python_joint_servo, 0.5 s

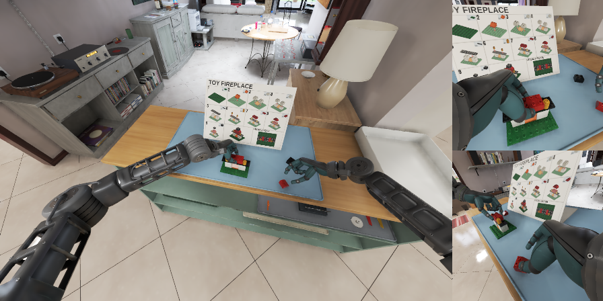R joints 73 51 -87 75 136 -49 -18, 595 -184 55, -36 59 -73, 85 52 0, 19, tips 15 23 125, 15 71 126, 6 44 74, -10 40 66. L joints 59 39 -65 96 54 -50 63, 625 57 76, -1 -53 -85, -100 4 -1, 13, tips 15 -28 124, 15 -68 125, 6 -45 63, -10 -43 56. Torso joints 339. Base. Camera 234 16 617, 61 13 -78, 21 -98 0
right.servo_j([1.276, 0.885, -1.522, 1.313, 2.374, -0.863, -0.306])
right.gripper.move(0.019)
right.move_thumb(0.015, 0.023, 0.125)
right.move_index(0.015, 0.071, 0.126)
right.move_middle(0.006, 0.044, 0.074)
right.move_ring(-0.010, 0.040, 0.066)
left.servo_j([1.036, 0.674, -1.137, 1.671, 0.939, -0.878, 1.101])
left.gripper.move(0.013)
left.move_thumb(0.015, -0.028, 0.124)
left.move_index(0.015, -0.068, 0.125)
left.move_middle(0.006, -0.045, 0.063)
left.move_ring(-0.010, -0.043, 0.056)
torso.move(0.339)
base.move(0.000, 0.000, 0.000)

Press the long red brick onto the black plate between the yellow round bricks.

right.servo_j([1.276, 0.888, -1.523, 1.317, 2.374, -0.862, -0.305])
right.move_middle(0.006, 0.044, 0.073)
left.servo_j([1.022, 0.680, -1.162, 1.671, 0.917, -0.847, 1.117])
left.gripper.move(0.000)
left.move_thumb(0.018, -0.059, 0.112)
left.move_index(0.020, -0.039, 0.113)
left.move_middle(0.006, -0.044, 0.063)
